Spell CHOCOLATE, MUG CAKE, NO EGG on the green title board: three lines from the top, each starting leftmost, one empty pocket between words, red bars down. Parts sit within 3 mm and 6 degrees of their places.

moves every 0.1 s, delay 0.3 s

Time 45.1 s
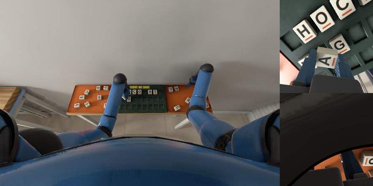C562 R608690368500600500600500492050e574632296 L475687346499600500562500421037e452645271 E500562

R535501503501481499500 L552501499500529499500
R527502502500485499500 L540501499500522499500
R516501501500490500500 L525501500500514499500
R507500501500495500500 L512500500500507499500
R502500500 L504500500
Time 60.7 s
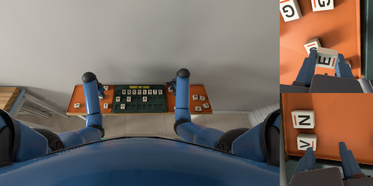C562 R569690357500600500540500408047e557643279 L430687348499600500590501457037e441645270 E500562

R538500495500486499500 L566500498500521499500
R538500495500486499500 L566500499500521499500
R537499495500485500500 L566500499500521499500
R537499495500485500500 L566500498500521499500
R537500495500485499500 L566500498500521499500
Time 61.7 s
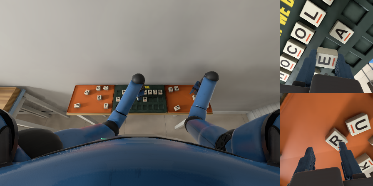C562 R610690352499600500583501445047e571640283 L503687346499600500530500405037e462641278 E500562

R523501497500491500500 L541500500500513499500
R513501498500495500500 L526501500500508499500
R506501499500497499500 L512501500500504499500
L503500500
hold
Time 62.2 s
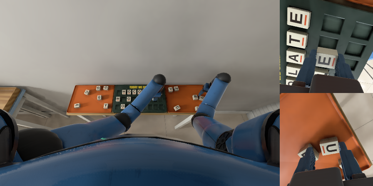C562 R624691350499600500593501462047e577637285 L528688345499600500503500400037e474635285 E500562

L500499500
hold
hold
hold
R500505500 L500508500
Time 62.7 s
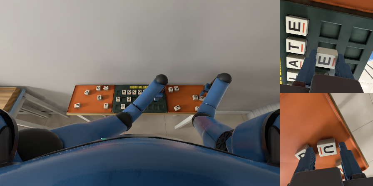C562 R625691350500600500593500464047e578637286 L530688345500600500501500400037e477634285 E500562

R500510500 L500516500
R500512500 L500517500501500500500
R500512500 L500514500
R500508500 L500509500
R500504499500501500460 L500504500500500500513
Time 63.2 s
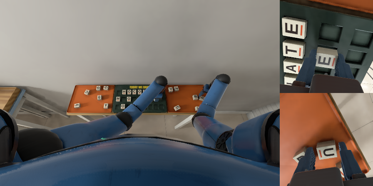C562 R625695350500600500593500464047e578637286 L530693345500600500501500400037e477634285 E500562

R500501500500501500460
R500500500500500500460
hold
hold
R500500500500500500490
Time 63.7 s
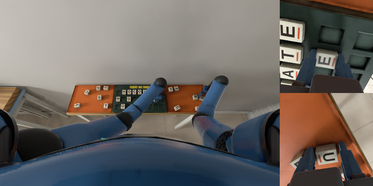C562 R625697350500600500593500463046e578636286 L530696345500600500501500400037e477634286 E500562

R500498500500500500490 L500498500
R500490500500500500490 L500494500
R499482500 L499489500
R497480499500499500500 L498488500500499500500
R494481499500498500500 L494489500500497500500
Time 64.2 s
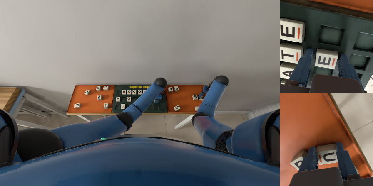C562 R625695350500600500593500463037e578636286 L530695345500600501501501400050e476634285 E500562

R483486499500494500500 L485492501500491500500
R469493499500489500500 L473496503500484500500
R454497499500485500500 L460498505500477500500
R443498499500481501500 L450499506500472500500
R438499498500478501500 L445500506500469500500
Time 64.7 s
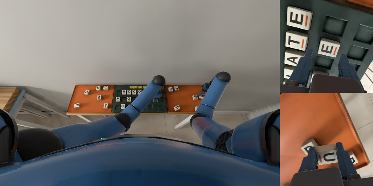C562 R617687350500600500596500473037e573639283 L523690346500600501515501401050e472636284 E500562

R435500497500478500500 L443500506500467500500
R435501498500478500500 L444500506500467500500
R436501498499478501500 L444500506499467501500
R436500498499478501500 L444500507500467501500
R435500498500477501500 L444500507500467500500
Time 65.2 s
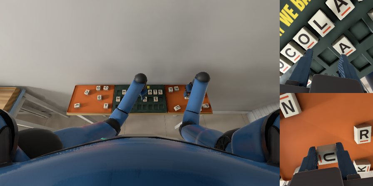C562 R583687349501600501599499513037e560644274 L493690349500600501568500427050e458642278 E500562

R435500498500477501500 L443501506500467500500
R435500498500478501500 L443500507500467501500
R435500499500478501500 L444500507500468501500
R435500499500478501500 L444500507500468500500
R435500499500477501500 L444500507500467500500
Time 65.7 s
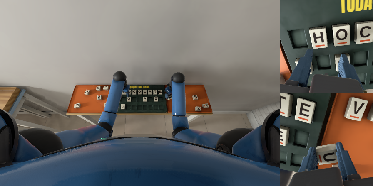C562 R547687347501600500585500553037e551646270 L461690353500600500599500483050e449644275 E500562

R435500498500477501500 L443500507500467501500
R434499499500478501500 L443500507500467501500
R434500499500478501500 L444499507500467501500
R435500499500478501500 L444499507500467501500
R435499499500478501500 L444500507500467500500
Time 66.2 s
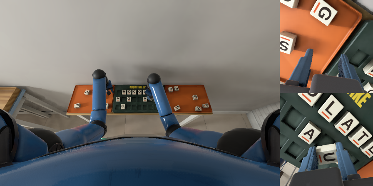C562 R511687346500600500554500584037e542644274 L429690357500600500589500546050e440643278 E500562

R435499499500478500500 L445500507500468500500
R437500499500479500500 L446500506500470501500
R447500499500482501500 L454501505500474501500
R459500499500486501500 L465502504500479501500
R475501500500491501500 L479501503500487501500
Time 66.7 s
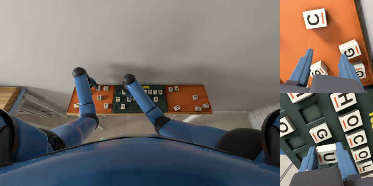C562 R476687345501600500515500599037e525637283 L398690360500600500545500589050e429638287 E500562

R489501500500496501500 L491500501500495500500
R497500500 L498500500500498500500
hold
hold
hold
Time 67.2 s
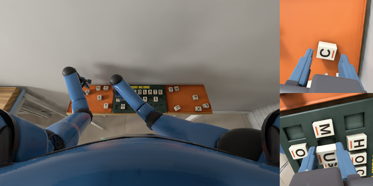C562 R463688344500600500500500600037e518633286 L387691361501600499524501597050e423635290 E500562

hold
hold
R500508500 L500505500
R500516500 L500510500501501500500
R500516500 L500512500
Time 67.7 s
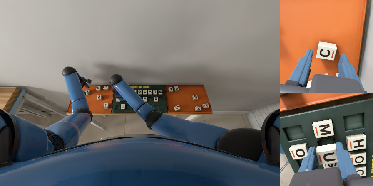C562 R463688345500600500500500600037e518633287 L387691361500600499524500597050e424635290 E500562

R500513500 L500512500
R500509500 L500508500
R500504500501500500514 L500504500500500501460
L500501500500500501460
L500500500500500500460
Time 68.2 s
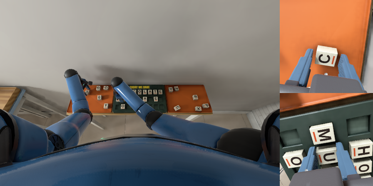C562 R463695345500600500500500600037e518633287 L387697361500600500524500597050e424636290 E500562

hold
L500499500500500500462
hold
R500499500 L500498499
R500494500 L500490499
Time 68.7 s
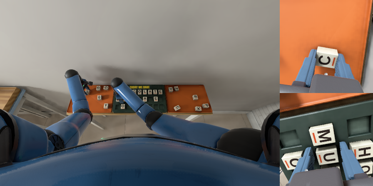C562 R463696345500600500500500600051e518633286 L387697362500600500524500597037e424636290 E500562

R500489500 L501482500
R502488500500501500500 L501480500500501500500
R506489500499504500500 L503481500500504500500
R515492502499511500500 L509486500500511500500
R525496504500519500500 L516493500499518500500
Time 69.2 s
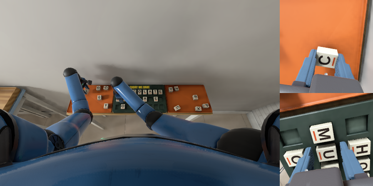C562 R463692345500600500500500600051e518633286 L387691361500600500525500597037e424636290 E500562

R538499506500529500500 L523497499499527500500
R548499509500537500500 L529499499500535500500
R554500510500540500500 L532500499500539500500
R555500511500541500500 L533500499500540500500
R554500511500542499500 L533500499500540499500
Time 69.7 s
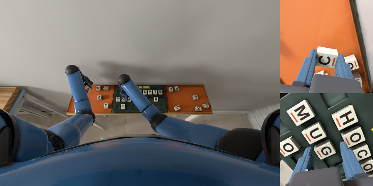C562 R480690348500600500544500590051e527638284 L397687361499600500563500578037e428638288 E500562

R553500511500542499500 L532500499499540499500
R554500511500542500500 L532500500500540500500
R555500512500541500500 L532500499500540500500
R555500512500541499500 L533500499500540500500
R554500512500542499500 L533499500500540499500
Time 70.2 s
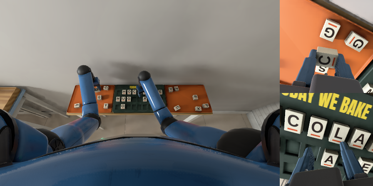C562 R510690354499600500595501530051e540642281 L416687361500600500599500511037e436640284 E500562

R554500513500542499500 L532500499500540499500
R554500513500542499500 L532500499500540500500
R554499513500542500500 L532500499500540500500
R554499514500541500500 L532499499500540500500
R554500514500541499500 L532499499500540500500
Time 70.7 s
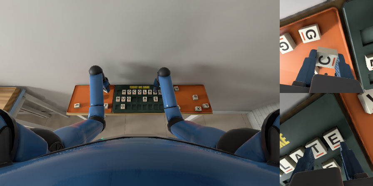C562 R541690361500600500587500451051e549642283 L434687361500600500578500437037e441642282 E500562

R552501513500539499500 L531500500500538500500
R543501511500533499500 L526501500500532499500
R533501510501526499500 L520501499500525499500
R520502506501516500500 L512501499500516500500
R509501502500508500500 L506501500500508500500
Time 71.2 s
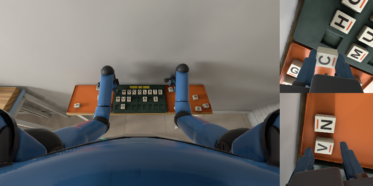C562 R569690369500600499530500405051e558638290 L451687361500600500517500401037e446642282 E500562

R503500501
L500500500
hold
hold
hold
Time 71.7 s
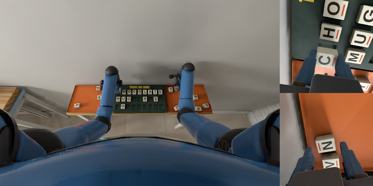C562 R575691371500600500514500401051e560637292 L455688361500600500501500400037e447642282 E500562

R500505499 L499508499
R500510499 L499516499501500499500
R500513500 L499517499
R500512500 L500513499
R500508500 L500508500
R500504500500500500460 L500504500500500500513
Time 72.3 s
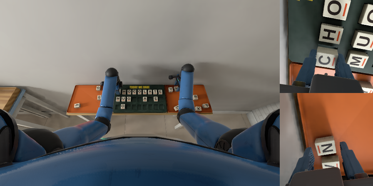C562 R575694371500600500514500401051e560637292 L454692360501600501501501400037e447642281 E500562

R500501500500500500460 L500501500
R500500500500500500460
hold
hold
R500499500500500500462
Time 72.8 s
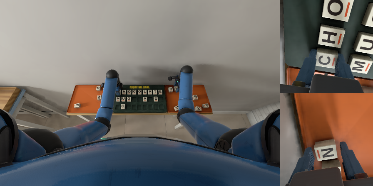C562 R575697371500600500514500401051e560637292 L454696361501600501501501400037e447642281 E500562

R500498500 L500499500
R500490499 L500494500
R500482499 L500489499
R498479499500499500500 L499487499500499500500
R495481498500496500500 L496489498500498500500
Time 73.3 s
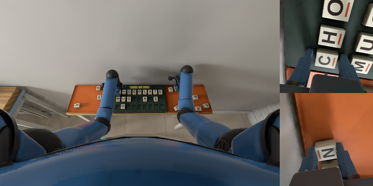C562 R575695371500600500514500401037e560637292 L454695360501600501501501400050e447642280 E500562

R484487494500489500500 L490492497500494500500
R472493490500481500500 L482496493499488500500
R459497486500471500500 L473498490500482500500
R449499482500464500500 L466499487500479500500
R443500480500460500500 L462500486499477500500
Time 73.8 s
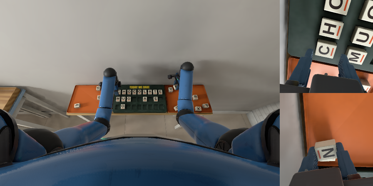C562 R568687368500600500531500405037e557639289 L449690359501600501511500401050e445643279 E500562

R441500480499458500500 L461500486500475500500
R442500480499458500500 L462500486500475501500
R442500480500458501500 L462500486499476501500
R442500480500458501500 L462500486499476500500
R441500480499458501500 L462500486500475500500
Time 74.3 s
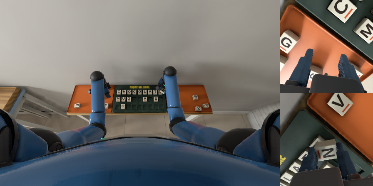C562 R541687359501600500584499446037e550642281 L432690352501600501550500413050e442645274 E500562

R441500480499459501500 L462500486500475501500
R441500480500459500500 L461500486500476501500
R441499480500458500500 L461499486500476500500
R442499480500458501500 L462499486499475500500
R442500480499458501500 L462500486499475501500
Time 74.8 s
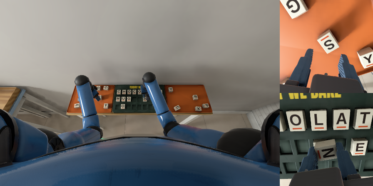C562 R505687346501600500595499532037e539643276 L408690343500600501587500450050e436645270 E500562

R441500480499458501500 L462500486500476501500
R441500481500459501500 L462500486500476500500
R444500481500461501500 L464500486500477500500
R453500484500467500500 L470501489500481501500
R464500488500474501500 L476502491499485501500
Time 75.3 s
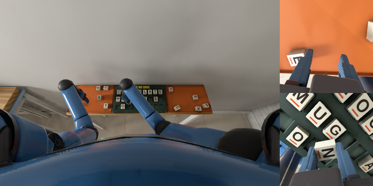C562 R475687335500600500548500588037e529641277 L388690336500600501600500491050e432645270 E500562

R478501492500484501500 L486502494499490500500
R490501497500492501500 L494501498500495500500
R497500499
L500500500
hold
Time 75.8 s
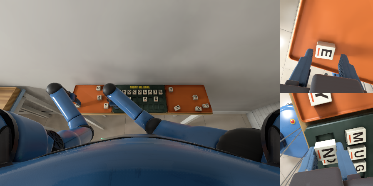C562 R455688328500600500501500600037e518636278 L375691331501600500598499521050e427644271 E500562

hold
R500508500 L500505500
R501516501 L500510500500501500500
R501517501500501500500 L500512500
R500514500 L500512500
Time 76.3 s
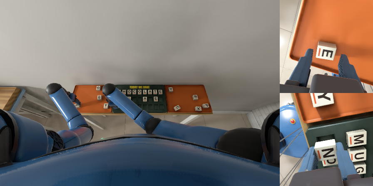C562 R455689328500600500499500600037e517636279 L375692331500600500598500521050e426644271 E500562

R500508499 L500508500
R500504500500500500513 L500504500500500501460
R500501500 L500501500500500501460
L500500500500500500460
L500499500
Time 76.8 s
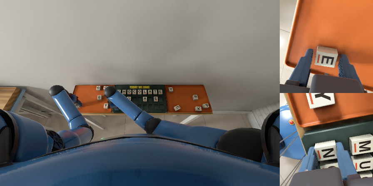C562 R455696329500600500500500600037e517636278 L375697331500600500598500520050e427644270 E500562

hold
R500500500 L500499500500500500461
R500499500 L500498500
R500494500 L500490500
R501489500 L501482500
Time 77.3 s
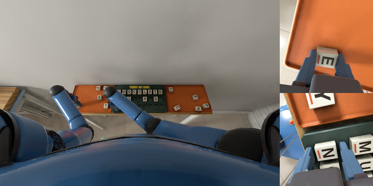C562 R455696329500600500500500600050e517636278 L375697331500600500598500520037e427644270 E500562

R503488500 L503479499
R506489499500501500500 L506481499500498500500
R517493499500505500500 L516487500500494500500
R530496499500509500500 L528493499500490500500
R544498499500512500500 L543497498500485500500
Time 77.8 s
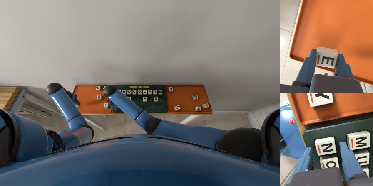C562 R456691329500600500501500600050e518637278 L376689331500600500598500522037e427644270 E500562

R555500499500515499500 L554499499500481500500
R562501499500517499500 L559500498500480499500
R563500499500518500500 L561500498500479499500
R563500499500518500500 L561500498500478499500
R563500499500518499500 L561500498500478499500
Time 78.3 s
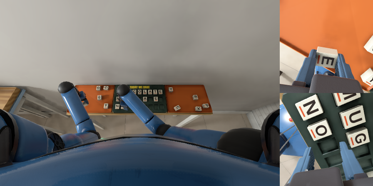C562 R478690328500600500522500597050e530642272 L397687331499600500589501546037e435646264 E500562

R563500499500518499500 L561500498500479499500
R563501499500517499500 L561500499500479499500
R563501499500517499500 L561500499500479499500
R563500500500518499500 L561500498500478499500
R564500500500518499500 L562501498501478499500
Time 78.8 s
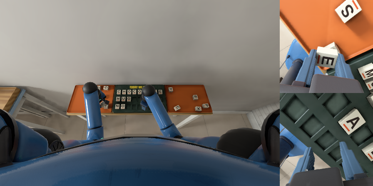C562 R517690328499600500557500582050e549648257 L435687330499600500559501581037e444648253 E500562

R563501499500518499500 L561501499501479499500
R562501499500518499500 L560500499500479499500
R560501500500517499500 L558500499500479499500
R552501501500514499500 L550501500500482499500
R541502501500511499500 L539502500500487499500
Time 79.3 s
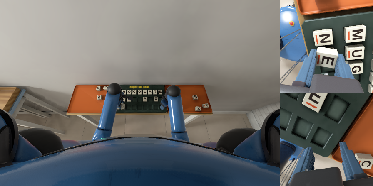C562 R548690327499600500579501561050e552648250 L465687329499600500526500597037e445648253 E500562

R526503500500507499500 L525501500500492499500
R512503500500503499500 L512501500500496499500
R504501501500501499500 L504500500500498499500
hold
hold
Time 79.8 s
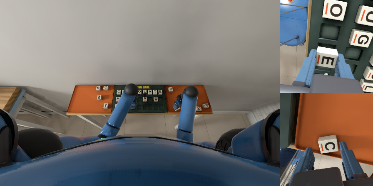C562 R570691327499600500590501543050e552648251 L486688329499600500500500600037e450647260 E500562

hold
hold
L500500500
hold
L500501500
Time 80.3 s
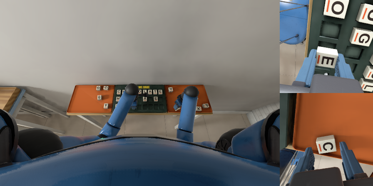C562 R571691327500600500591500542050e552648251 L487688329500600500499500600037e450647260 E500562

hold
L500500500
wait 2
R500505499 L500508500
R500510499 L499515499
R500512499 L499516499
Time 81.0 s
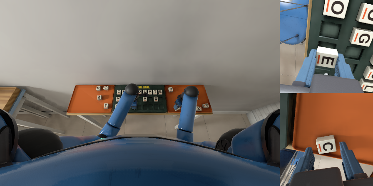C562 R571691327500600500591500542050e552648251 L487688329500600500499500600037e450647260 E500562

R500512500 L500513500
R500508500 L500508500
R500504500500500500460 L500504500500500500513
R500501500500500500460
R500500500500500500460
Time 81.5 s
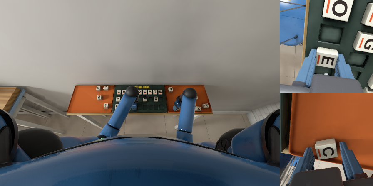C562 R571697327500600500591500542050e552648250 L487695329500600500499500600037e450647259 E500562

hold
R500500500500500500460
R500500500500500500490
R500498500500500500490 L500499500
R500490499500500500490 L500494500
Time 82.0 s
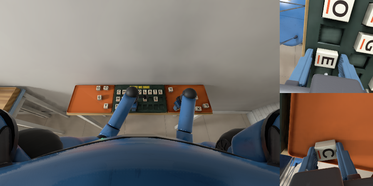C562 R571697327500600500591500542037e552648250 L487696329500600500499500600050e449647259 E500562

R499482500 L500489500
R498479501 L499488501500501500500
R495481501500498500500 L495490503500504500500
R484487504500492500500 L486493509500511500500
R471493507500487500500 L476496516500519500500
R456497511500481500500 L463498525500528500500
